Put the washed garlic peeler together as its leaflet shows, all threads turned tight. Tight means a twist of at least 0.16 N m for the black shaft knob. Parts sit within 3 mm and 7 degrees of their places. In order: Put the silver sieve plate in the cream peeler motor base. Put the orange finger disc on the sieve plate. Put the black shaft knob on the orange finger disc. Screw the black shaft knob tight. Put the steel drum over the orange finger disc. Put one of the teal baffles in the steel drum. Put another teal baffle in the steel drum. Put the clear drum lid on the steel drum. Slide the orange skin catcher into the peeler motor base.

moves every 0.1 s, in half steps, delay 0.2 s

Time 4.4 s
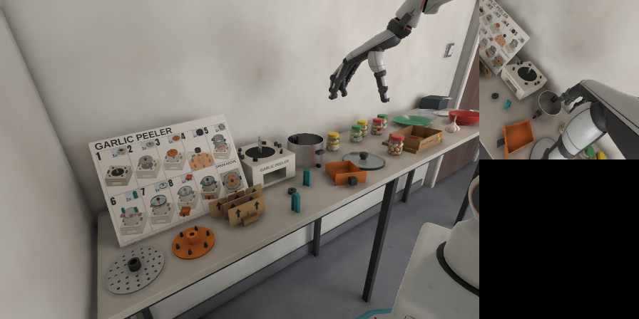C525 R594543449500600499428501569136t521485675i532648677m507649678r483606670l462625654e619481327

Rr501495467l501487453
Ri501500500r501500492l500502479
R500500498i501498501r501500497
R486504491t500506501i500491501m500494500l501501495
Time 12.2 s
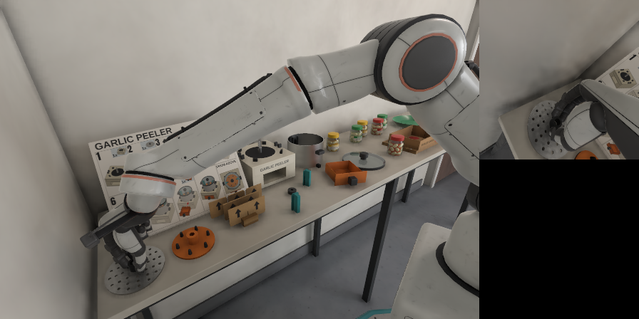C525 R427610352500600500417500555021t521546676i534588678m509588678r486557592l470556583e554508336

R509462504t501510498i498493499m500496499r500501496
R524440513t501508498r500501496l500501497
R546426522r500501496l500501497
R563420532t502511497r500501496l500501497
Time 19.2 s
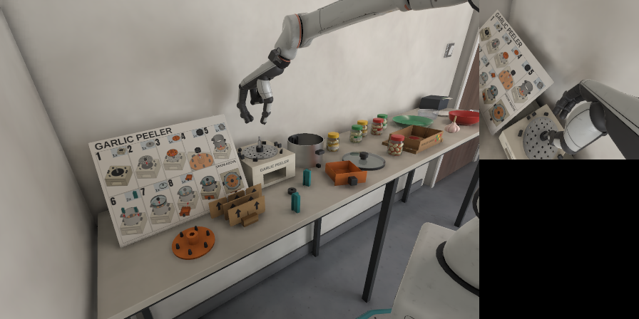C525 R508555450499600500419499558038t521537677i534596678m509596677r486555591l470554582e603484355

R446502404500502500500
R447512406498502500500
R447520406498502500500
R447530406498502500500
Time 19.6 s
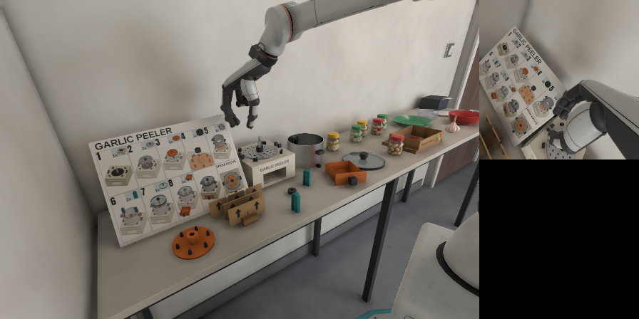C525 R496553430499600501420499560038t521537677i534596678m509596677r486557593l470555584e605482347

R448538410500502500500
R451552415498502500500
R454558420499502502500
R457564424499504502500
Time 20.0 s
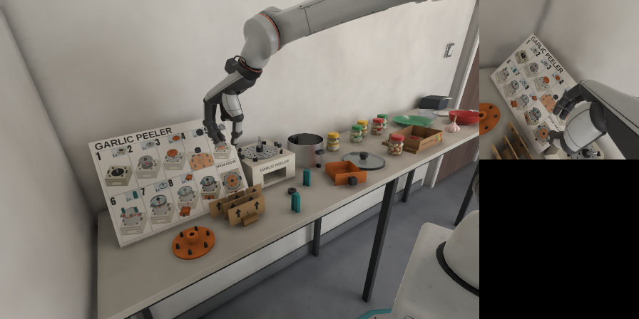C525 R484559410500600501421500562038t521537677i534596678m509596677r486557594l470555585e603482344

R457568424
R457568424498502500500
R457568424500502500500
R458566426
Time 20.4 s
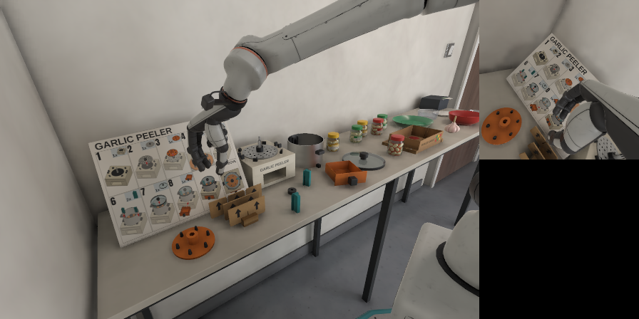C525 R473573393500600501423499563038t521537677i534596678m509596677r486557594l470555585e597483343

R460564429499502502500
R472554451499502502500
R485542473
R498522490
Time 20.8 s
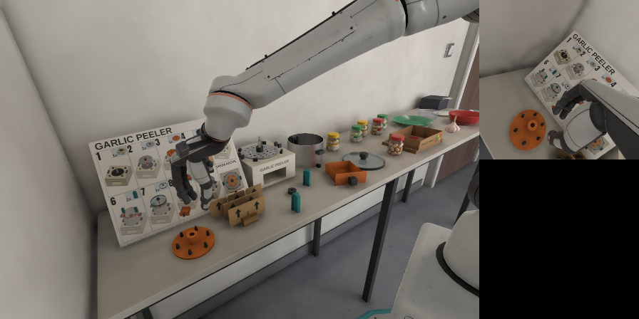C525 R464589376500600501424500565038t521537677i534596678m509596677r486557594l470555585e587486341

hold
hold
hold
hold
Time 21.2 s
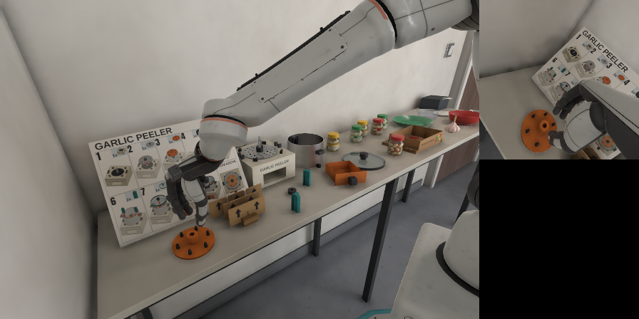C525 R461595373500600501424499565038t521537677i534596678m509596677r486557594l470555585e584488341

R502498501
R503498503
hold
hold
hold
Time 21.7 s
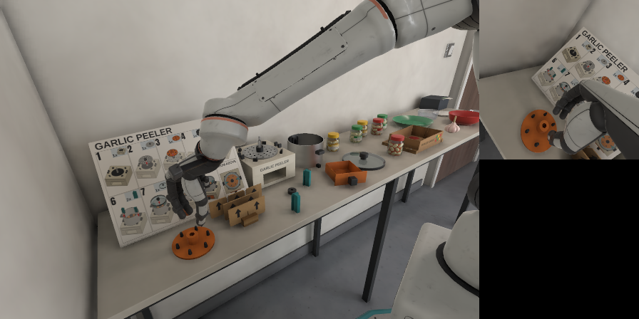C525 R461595373500600500424499565038t521537677i534596678m509596677r486557594l470555585e584488341

R498514492
R492530485
R492538485
R496534491
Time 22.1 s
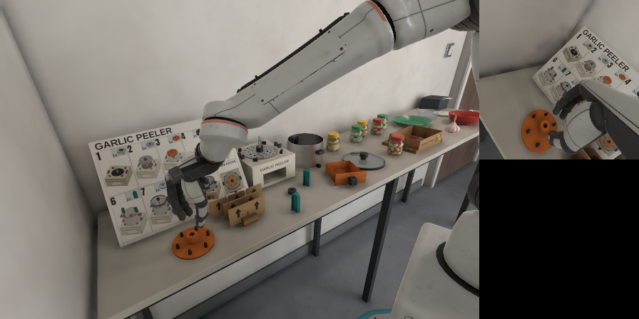C525 R461597372500600500424500565038t521537677i534596678m509596677r486557594l470555585e583488341

R499532496
R502528500
R504522501
R502514501
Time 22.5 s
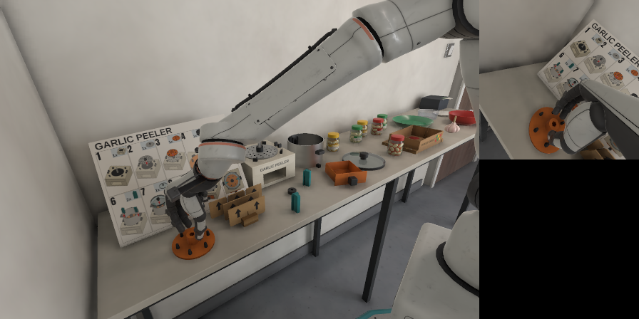C525 R459605370500600500424500565038t521537677i534596678m509596677r486557594l470555585e578490341

R502508500
R502502500
hold
hold
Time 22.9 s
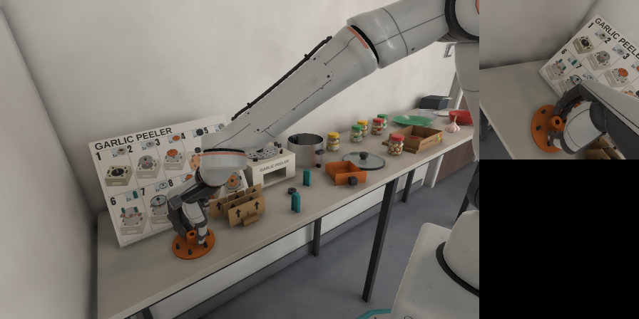C525 R460608370500600500424499565038t521537677i534596678m509596677r486557594l470555585e577491341

Rt500506500i500495500m500496501
hold
Rt500506500i500495500m500495500
Rt500505500i500495500m500494500
Rt500505500i500495500m500494500
Rt500500499i500499500m500494500
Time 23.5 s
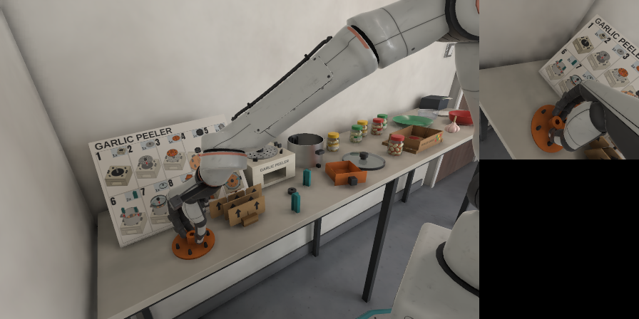C525 R460608370500600500424499565027t521543677i534591678m509592678r486557594l470555585e577491341

Rt500504499i500498499m500498499
Rt501512496i499495498m500497497r500501497l501501497
Rt501515496i499494498m499496497r500500496l501501496
Rr500500496
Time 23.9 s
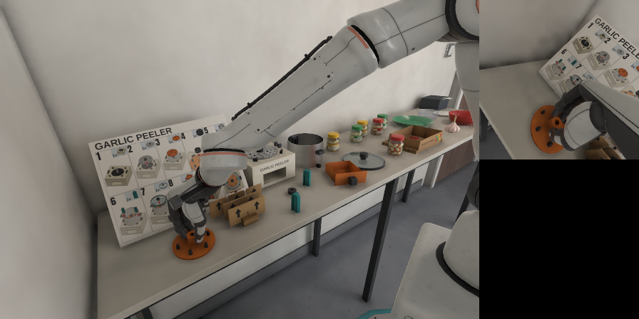C525 R460608370500600500424499565023t521543677i534589678m509587679r486557594l470555585e577491341

R504484499i499493498r500500496l501501496
R506462499r500500496
R513436493t502512497r499500496l500501497
R525414486t503513497i498491498m500496499r499501496l500500497
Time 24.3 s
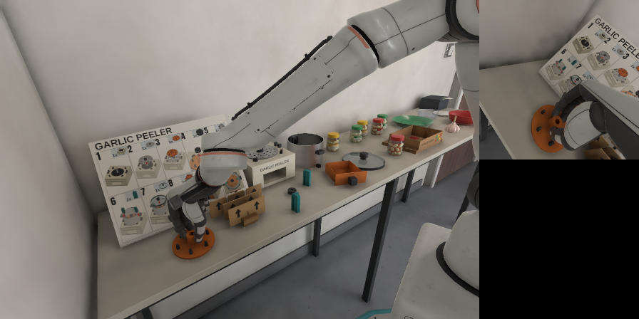C525 R460607370500600500424499565020t521547676i534589678m508587677r486557589l470557580e577491341

R532404480t503514496i498490497r500501496l500501497
R536400479500502498500t503515495i498488496r500501496l500501497
R539402482t503515496i498486496m500498500r500501497l500501497
R542400488r499502498
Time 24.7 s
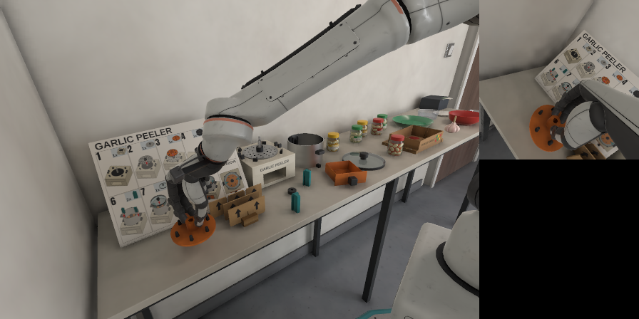C525 R464591368499600501424499565017t521549676i534590679m508584676r486558584l470558576e588486339

R549406507r499502498l500501498
R556418528
R562434551r500502499
R564458571
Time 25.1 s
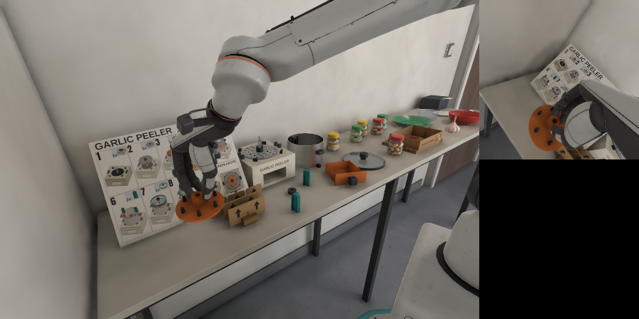C525 R473570366499600501424499566016t520549676i535590679m508583677r486559580l469559573e602482337

R563480584
R559492591
R555496594
R553498594
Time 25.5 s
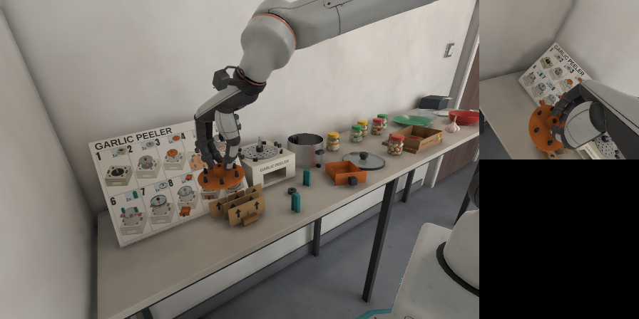C525 R486560379499600500424500565016t520549676i535590679m508583677r486561580l469560572e614480337

R549498595502502500500t505514495i497485495
R544498596
R540498597
R536500600
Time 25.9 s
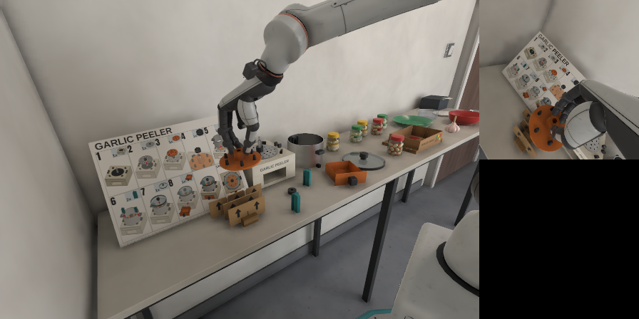C525 R497560400500600500424500566016t520549676i535590679m508583677r486561580l469560572e617480336

R532498601
R529496604
R525498603
R525500603
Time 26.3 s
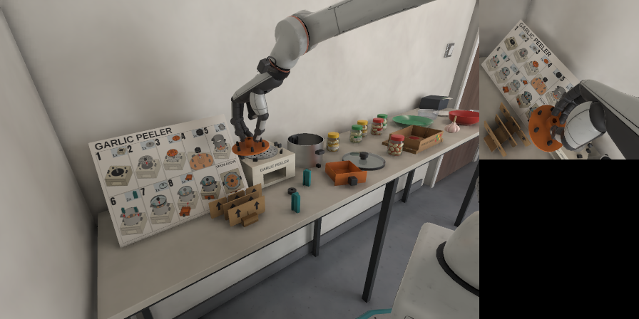C525 R504560422500600499425500566016t521549676i534590678m508582676r486561580l469560572e613481340

R525498603t505515496m501500500
R524498601
R520502582
R515512554
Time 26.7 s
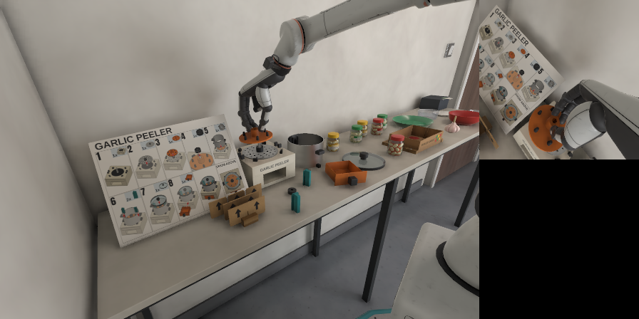C525 R510560445500600499425500566016t521549676i534590678m508582676r486561580l469560572e606482350

R508514527
hold
R501500498502502500500
hold
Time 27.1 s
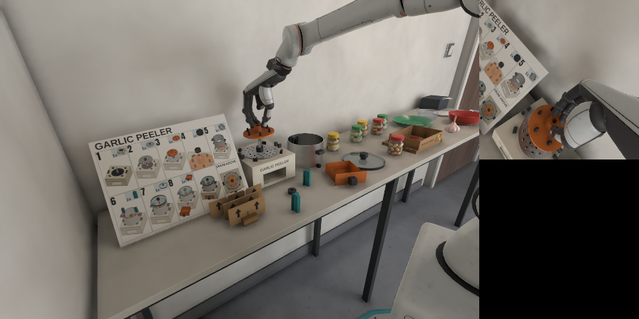C525 R513563458500600499425500566016t521549676i534590678m509583677r486561580l469560572e602485358

hold
R505502503501508504500
R507510504499516506500
R509514504499516506500
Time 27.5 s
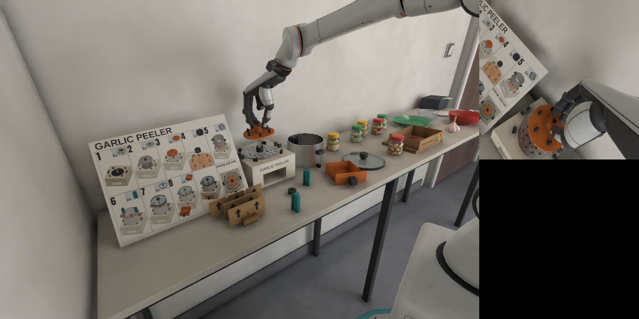C525 R513563458500600500425500566016t521549676i534590678m509583677r486561580l469560572e602485358

R507516502499512504500i497484495m500501500
R504518501
R502522500500502502500
R502524500
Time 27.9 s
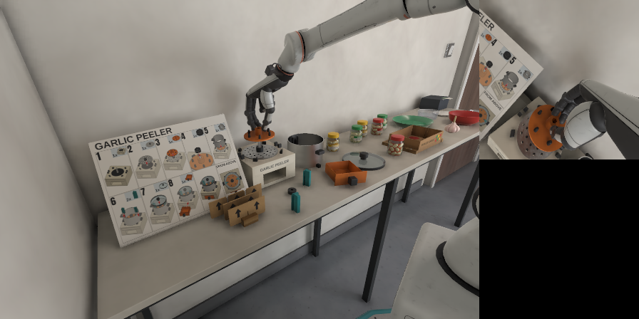C525 R514566459496600499433498574016t521549676i534590678m509583677r486561580l469560572e603484357

R502522500t505514496i497485495m499496498
R501514498
hold
hold
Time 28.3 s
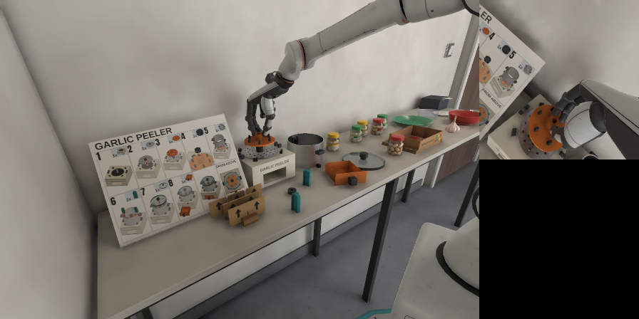C525 R514572459495600499433497575017t521548676i534590678m509583676r486561580l469560572e603484357

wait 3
Rt504515496m500499500
hold
hold
R500510498500496500500
R500520500500490500500
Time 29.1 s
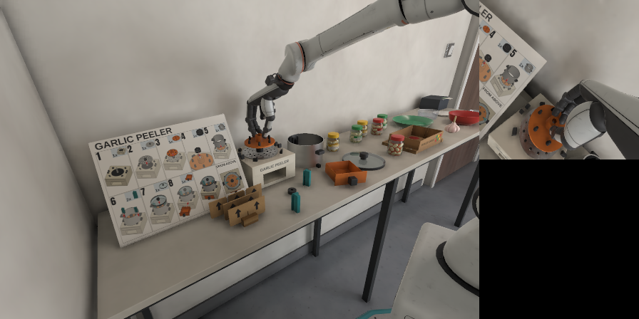C525 R514572459495600500433497575016t522548676i533589678m508581675r486561580l469560572e603484357

R502524500500492500500
R502518500
R502508500
hold
